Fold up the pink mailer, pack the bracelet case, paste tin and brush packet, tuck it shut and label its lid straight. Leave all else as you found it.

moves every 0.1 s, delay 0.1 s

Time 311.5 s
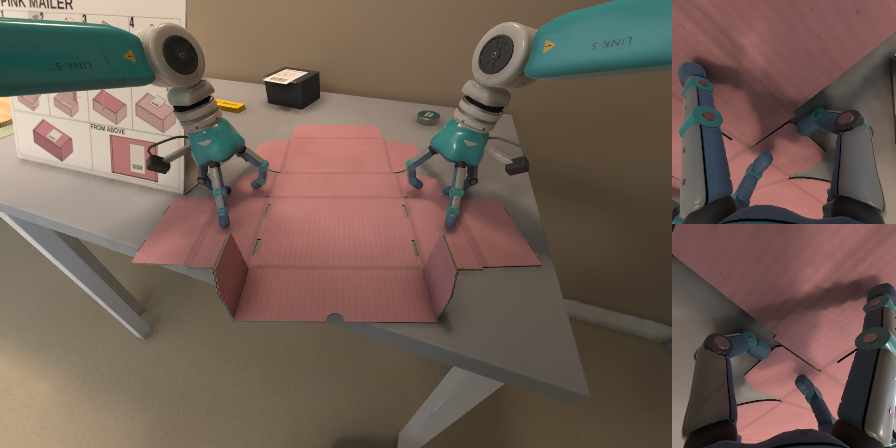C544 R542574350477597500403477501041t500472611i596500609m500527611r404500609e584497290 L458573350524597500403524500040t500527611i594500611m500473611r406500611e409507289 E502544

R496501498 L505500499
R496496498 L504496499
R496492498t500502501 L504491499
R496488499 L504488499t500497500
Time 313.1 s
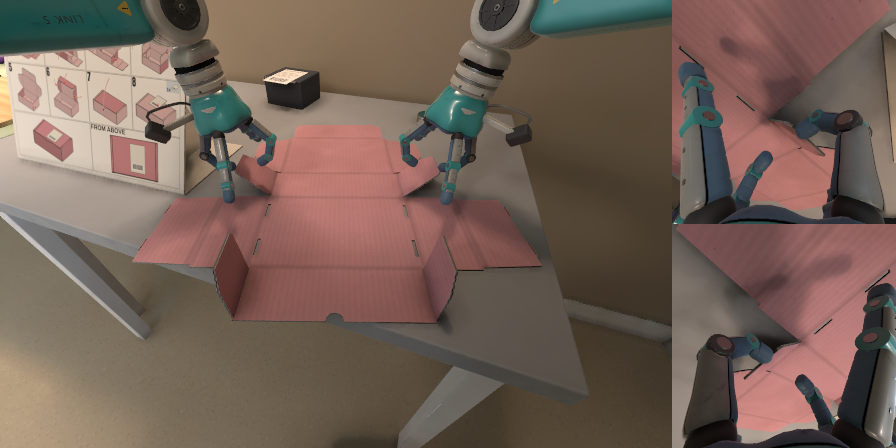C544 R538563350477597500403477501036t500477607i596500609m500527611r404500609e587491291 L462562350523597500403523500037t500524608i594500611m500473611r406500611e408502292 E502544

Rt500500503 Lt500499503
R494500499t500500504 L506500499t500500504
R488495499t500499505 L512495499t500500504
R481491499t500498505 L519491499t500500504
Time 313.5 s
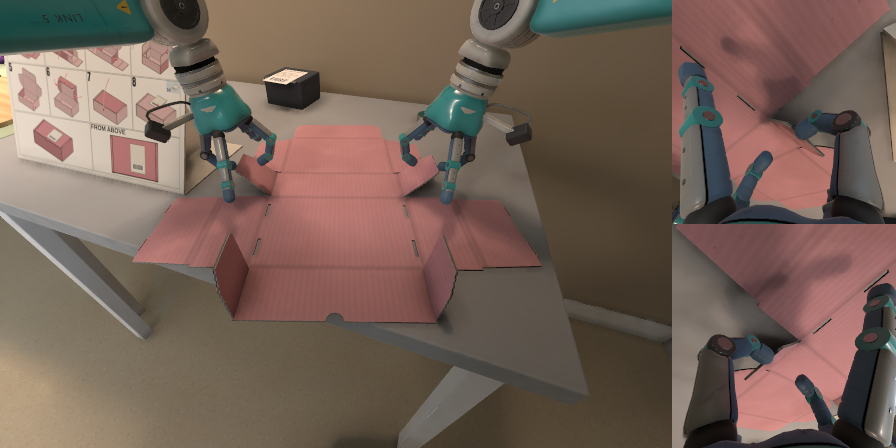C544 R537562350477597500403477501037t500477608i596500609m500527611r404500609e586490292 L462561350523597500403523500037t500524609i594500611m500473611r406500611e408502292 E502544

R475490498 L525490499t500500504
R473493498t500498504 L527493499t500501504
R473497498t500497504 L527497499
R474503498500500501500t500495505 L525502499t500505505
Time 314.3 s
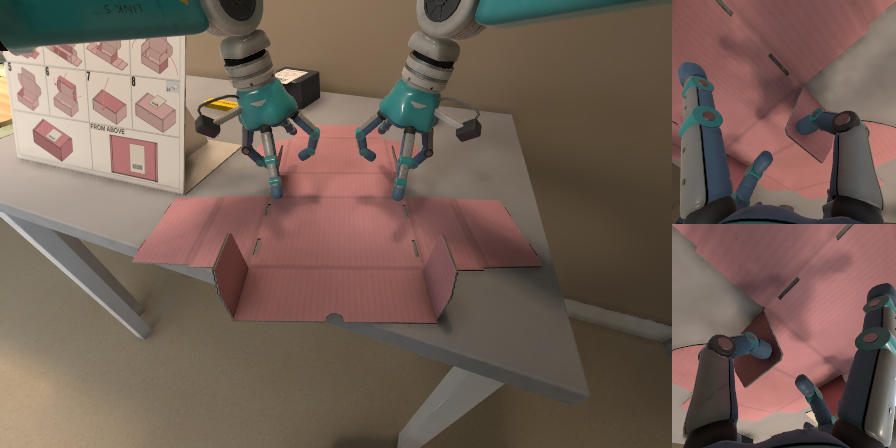C544 R518563350477597505403477500041t500472614i596500609m500527611r404500609e574492293 L481561350524597505403524501041t500528614i594500611m500473611r406500611e421503293 E502544

R486522498503500503500t500498500 L514521498503500498500
R491518499501500504500t500499499 L510518499501500497500t500500499
R495509500t500500499 L505510499
R498499499t500501499 L501499499t500499498
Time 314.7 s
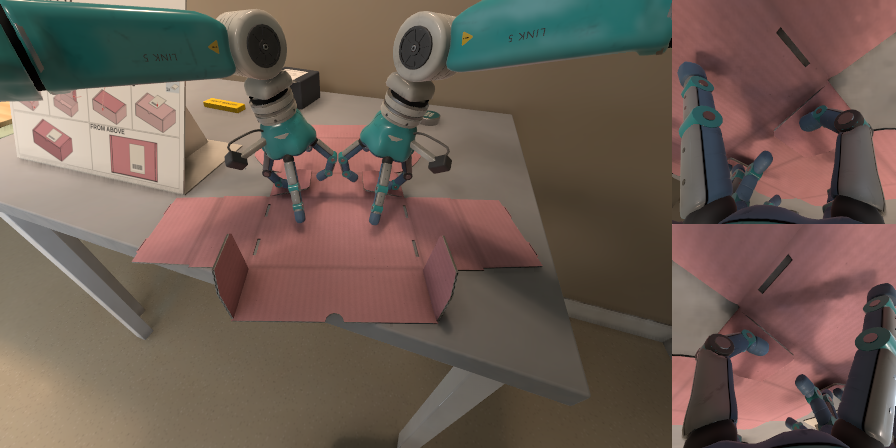C544 R514572350473596509404473500042t500471613i596500609m500526611r404500609e569497291 L486570350527596508404527501042t500529613i594500611m500473611r406500611e425506292 E502544

R503488499t500501499m500501500 L496488499500500499500t500499499
R511475499 L489475499t500498499
R522463499t500501499 L478463500
R530458497 L471458498
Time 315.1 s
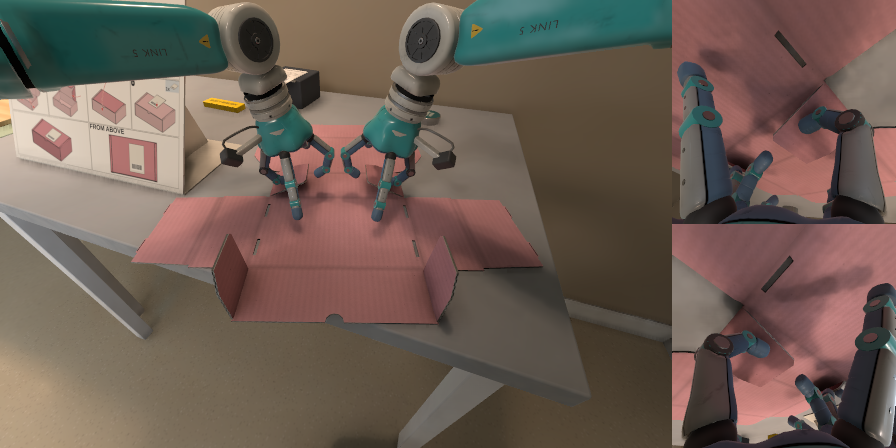C544 R517565350473596509404473499042t500472612i596500609m500527611r404500609e578492292 L483564350528596508404528501041t500528612i594500611m500473611r406500611e417503293 E502544

R536462493t500501500 L464462493499500500500
R540472485499500500500 L460472485
R541486475497499500500t500501500 L459486476498500500500
R541497468496499500500 L459497468496501500500
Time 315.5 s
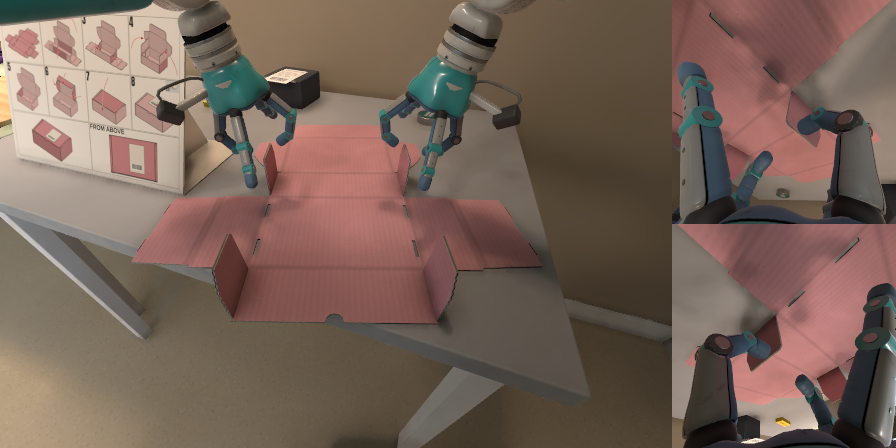C544 R532552345473596508404473500041t500473612i596500609m500527611r404500609e598485289 L467550345527596508404527501040t500527612i594500611m500473611r406500611e399500289 E502544

R541502465 L459502465496501500500
R541503465497500500500 L459504465496500499500
R541507466496500500500 L459507466497500500500
R539513469497499499500e531498475 L460513469497501501500
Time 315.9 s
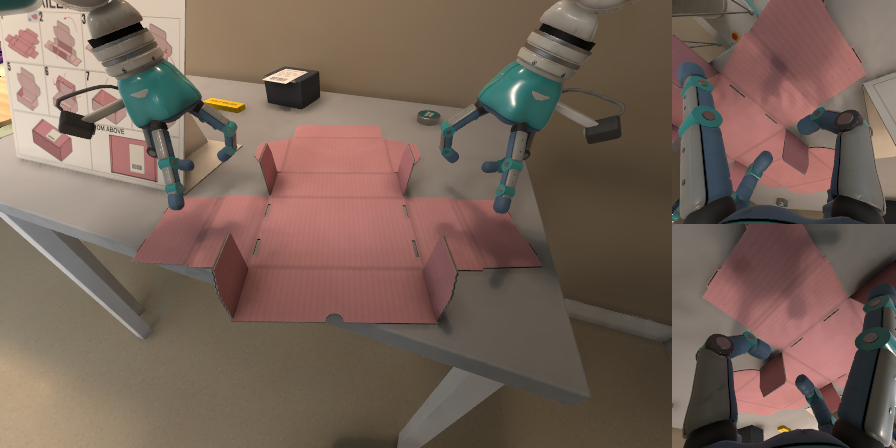C544 R550553331473596503404473500040t500473611i596500609m500527611r404500609e616484278 L449552331528596502404528500040t500527612i594500611m500473611r406500611e381501277 E502544

R534524476498499499500e522501480 L465524476
R529532483498500498500e513509485 L470533483499500502500
R522532489499500498500 L478533489499500502500
R515526494500500498500 L485525494499500502500
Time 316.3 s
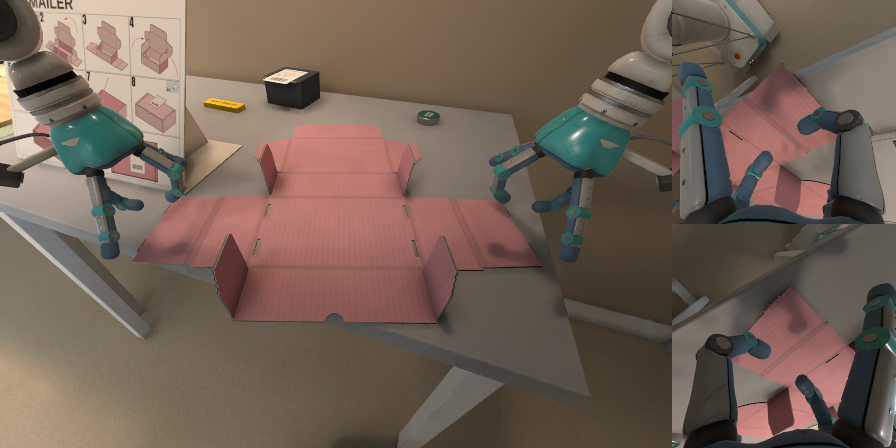C544 R564564321475597500403475501040t500473611i596500609m500527611r404500609e623486271 L435563321525597500403525500040t500527612i594500611m500473611r406500611e373503268 E502544

R508514497 L493513497
L497504499
hold
L500499499
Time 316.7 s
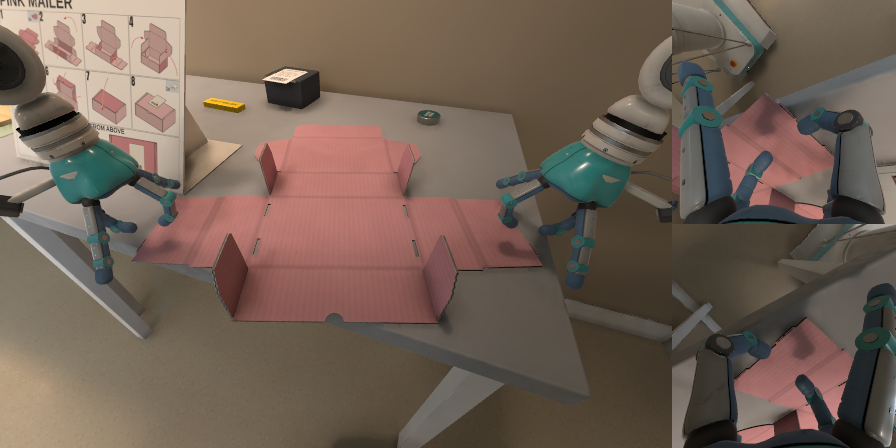C544 R567570320476597500403476501040t500473611i596500609m500527611r404500609e623488270 L432568320524597499403524500040t500527612i594500611m500473611r406500611e373504266 E502544

hold
hold
R499502500 L500502500
R499508502 L500507503
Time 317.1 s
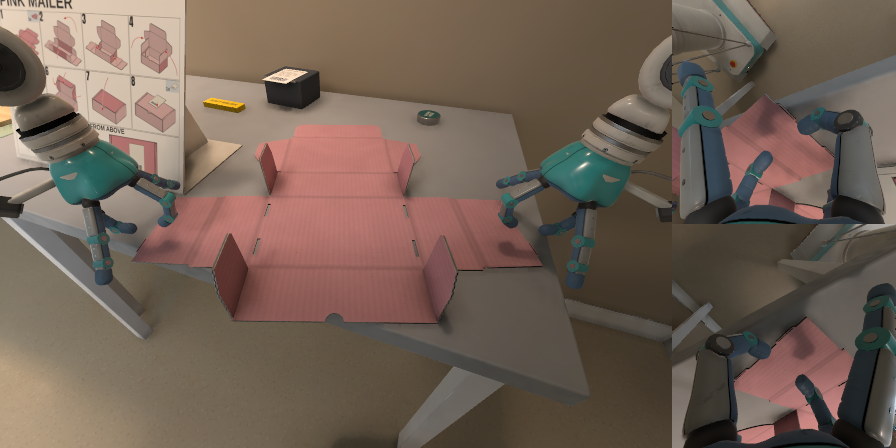C544 R567570320476597500403476501040t500473611i596500609m500527611r404500609e623488271 L432568320524597499403524500040t500527612i594500611m500473611r406500611e373504267 E502544

R500512502500501500500 L500511503
R500512501 L500512502
R500509499 L500509499501501500500
hold
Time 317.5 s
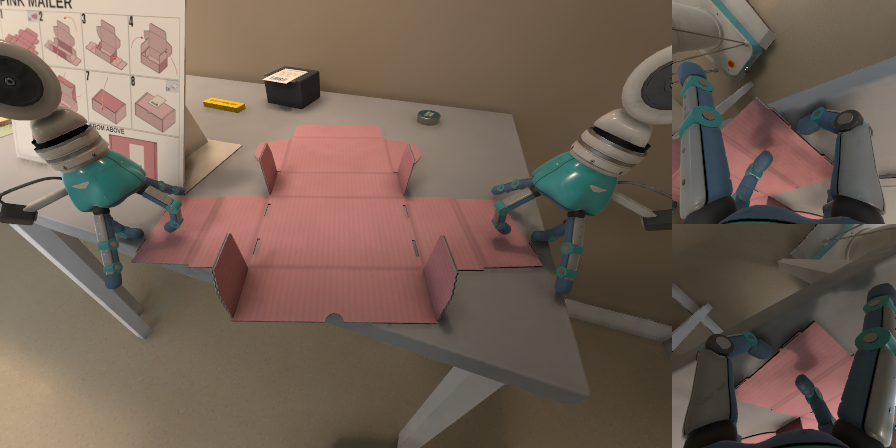C544 R567574321476597500403476501040t500474611i596500609m500527611r404500609e621491271 L432573322524597500403524500040t500526611i594500611m500473611r406500611e375506267 E502544

L500503499
hold
Rt500499501
R498502499 L502502499
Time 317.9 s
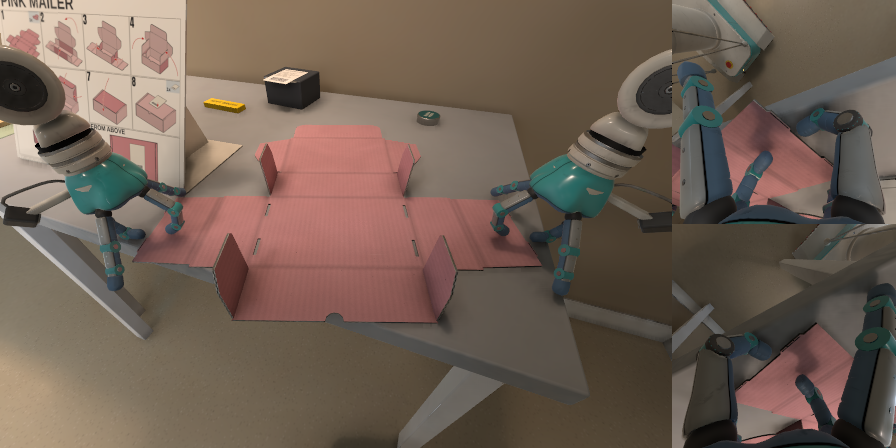C544 R567575321477597501403477501039t500474611i596500609m500527611r404500609e621491272 L432573322524597500403524501039t500526610i594500611m500473611r406500611e375506267 E502544

R495502499t500498501 L505502499
R493502499 L507502500
R492502499 L507501499t500501502
R492501499 L507501499
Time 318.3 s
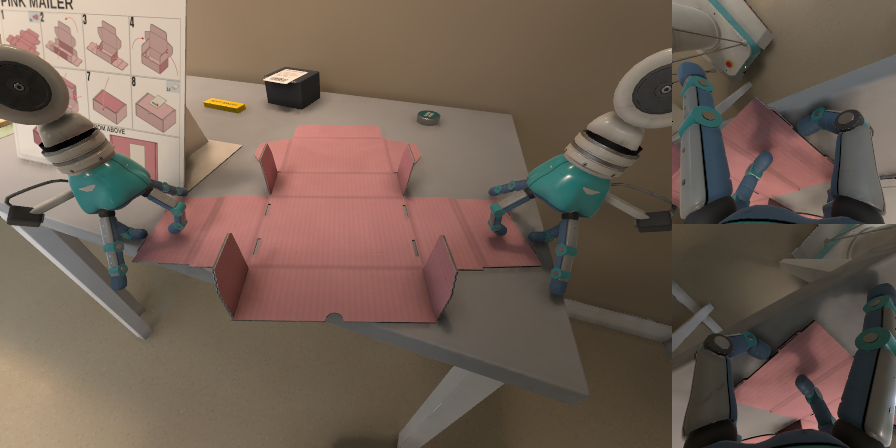C544 R566574321477597501403477502041t500473611i596500609m500527611r404500609e620491272 L434573322523597500403523501040t500527610i594500611m500473611r406500611e376507268 E502544

R492501499 L508501499
R494501499 L507501499
hold
R496497498t500502502 L504498499
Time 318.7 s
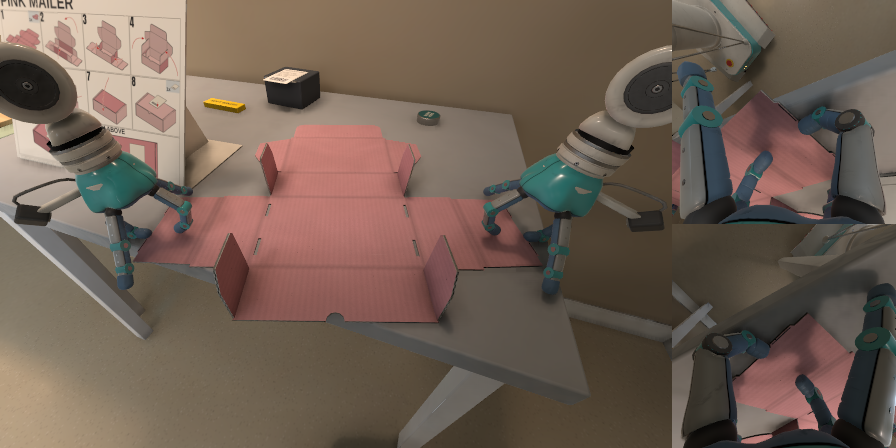C544 R564574322477597501403477502042t500471611i596500609m500527611r404500609e620492273 L435573322523597500403523501042t500529611i594500611m500473611r406500611e377507269 E502544

R496492498 L504492499t500498501
R496487499t500504501 L504487499
R496484499t500505499 L505484499500500499500t500495499
R495485499t500506498 L506485499t500494498
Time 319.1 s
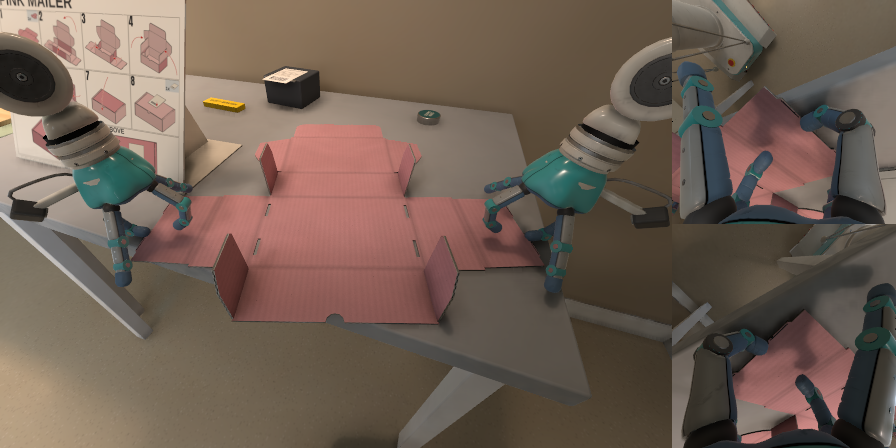C544 R563571321477597500403477502044t500469614i596500609m500527611r404500609e621489272 L436570322524597500403524501044t500531614i594500611m500473611r406500611e376505269 E502544

R493486500t500507497 L507486500t500493497
R493489500t500508496 L507489500t500492496i503500497
R494493499t500509495 L506493499t500491496r497500497
Rt500510495 Lt500490495
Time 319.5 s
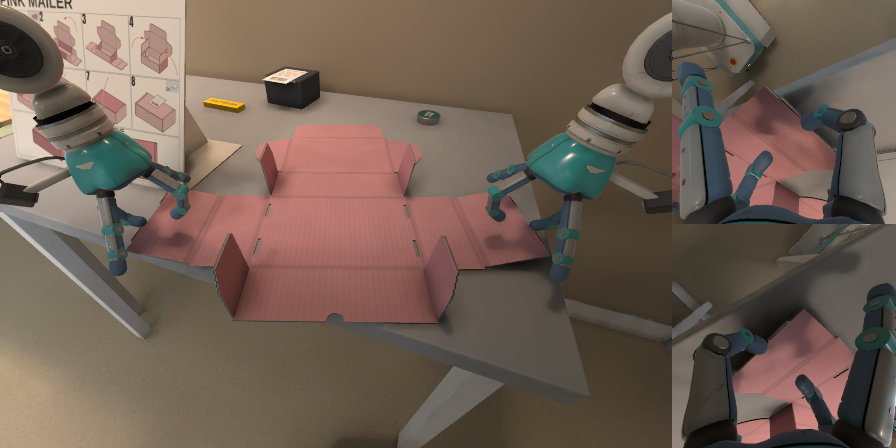C544 R562567321477597500403477502044t500469614i596500609m500527611r404500609e621488273 L437565322523597500403523501044t500531613i594500611m500473611r406500611e376504270 E502544

Rt500509495
Lt500490495
Rt500509496 Lt500490496
hold
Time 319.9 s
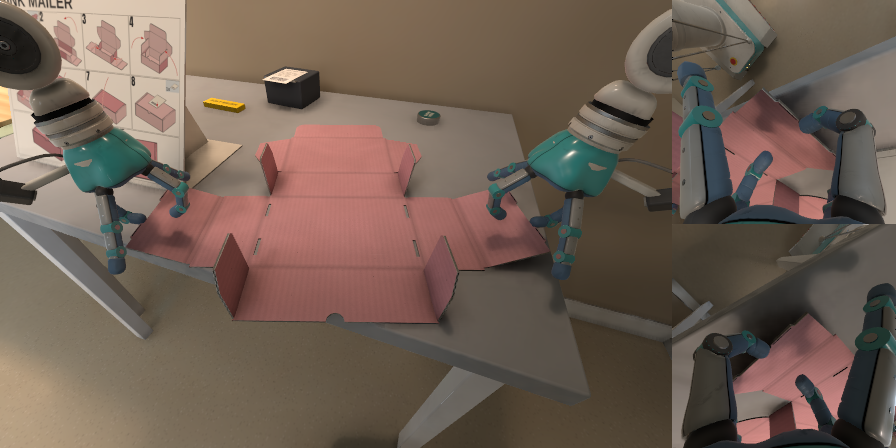C544 R563567321477597500403477502041t500472611i596500609m500527611r404500609e621487273 L437565322523597500403523501042t500529611i594500611m500473611r406500611e376504270 E502544

Lt500491497
Lt500491497
R491495500 L508495500
R486488502 L514487502
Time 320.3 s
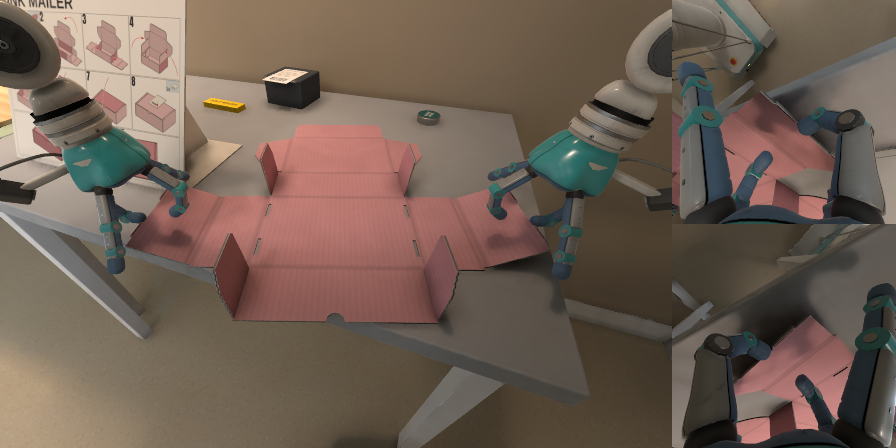C544 R563566321477597500403477502040t500473610i596500609m500527611r404500609e621487273 L437565322523597500403523500040t500527611i594500611m500473611r406500611e376504270 E502544

R480483503 L521482503
R475482503t500507499 L525483503t500491498
R472485503 L528486503
R472489503500499501500 L528490503t500496502
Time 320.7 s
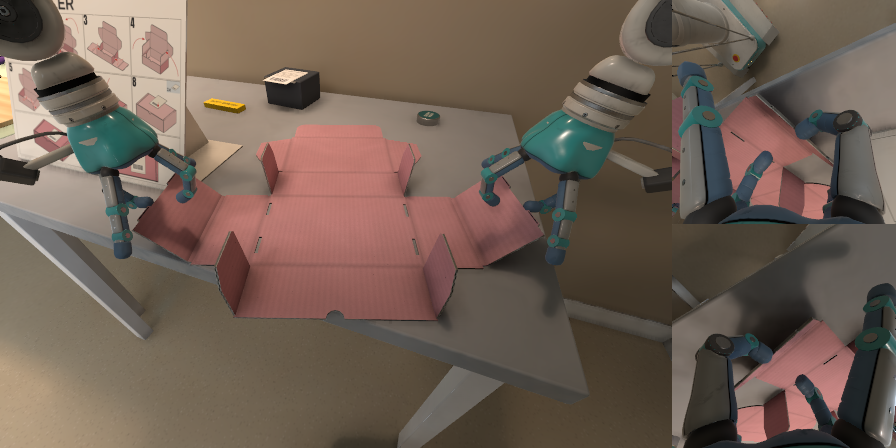C544 R556559323477597501403477502035t500478607i596500609m500527611r404500609e618485277 L444558323523597500403523501034t500520606i594500611m500473611r406500611e379503275 E502544

R472493502t500500504 L528493503t500500503
R472497502t500497505 L528497502t500504505
R475503502t500495506 L525503501t500506505
R480511501t500494506 L521511501t500508506
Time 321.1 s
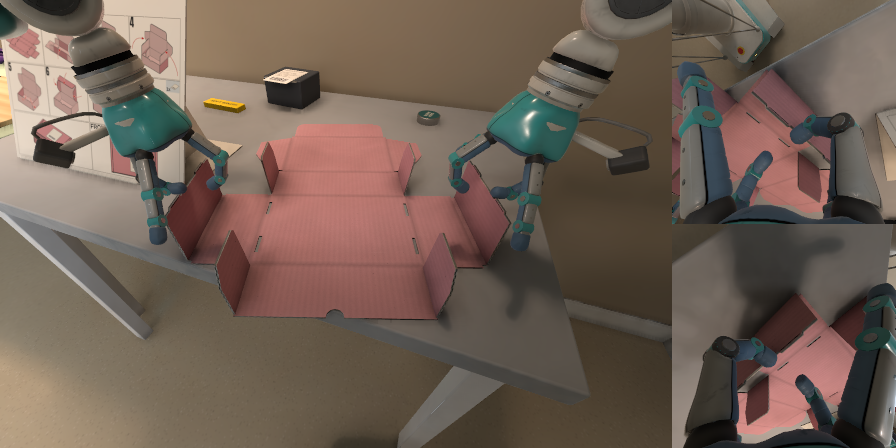C544 R544557324476597501403476501033t500481608i596500609m500527611r404500609e611486282 L455555324524597500403524501031t500518607i594500611m500473611r406500611e387504280 E502544

R487513500t500492505 L513514500t500509506
R494509500t500492504 L504511500t500512507
R500497501t500495501 L496502500t500514508
R505486499t500497500 L493488500t500510504
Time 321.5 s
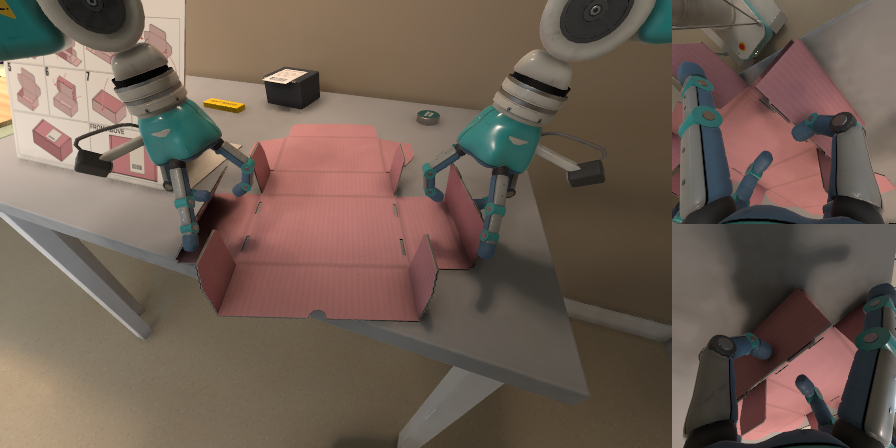C544 R540561324476597500403476501041t500473613i596500609m500527611r404500609e608488282 L460559324524597499403524501038t500524611i594500611m500473611r406500611e389505280 E502544

R514477499500500499500e511483497 L486479500500500501500
R523473501500500497500t500500499e514478496 L478474501500500503500t500504501
R529475503500500494500t500502498 L470475503500500506500t500500499
R534481504500500491500 L466479504500500508500t500496497
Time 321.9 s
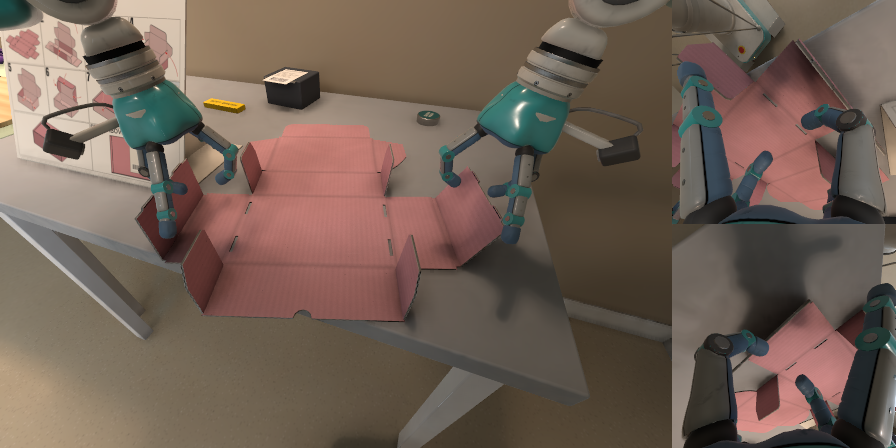C544 R547552324479598500402479501043t500471613i596500609m500527611r404500609e614480281 L452550325521598500402521501046t500533615i594500611m500473611r406500611e384499280 E502544

R532485504500500491500t500502499 L468484505500500508500t500495497
R526489503500500493500t500501499 L474489504500500507500t500495498
R517493502500500495500 L483493502500500505500
L493496500
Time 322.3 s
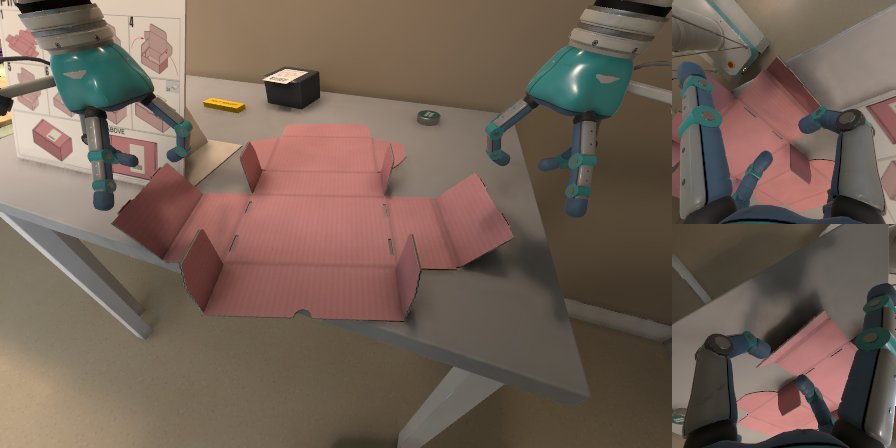C544 R560546326490600500400490501041t500473611i596500609m500527611r404500609e617475279 L439545327510599500401510501041t500527612i594500611m500473611r406500611e380494279 E502544

R501499500
hold
hold
Lt500502501i502500498m500498502r498500498
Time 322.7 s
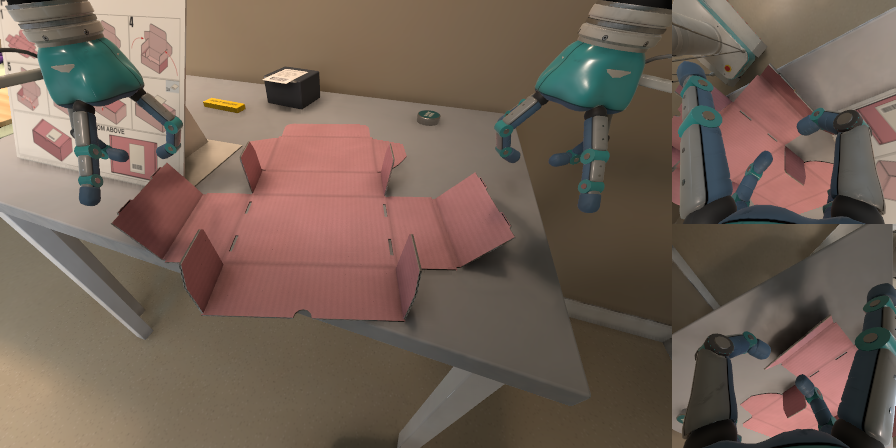C544 R561546326492600500400492501041t500473611i596500609m500527611r404500609e617475279 L438544327509600499400509501040t500526611i594500611m500473611r406500611e380494279 E502544

Lt500511508i497500503m500489509r503500503
Lt500528513i488500508m500472513r512500508
Lt500539511i482500511m500462511r518500511
Lt500531505i482500510m500465504r518500510
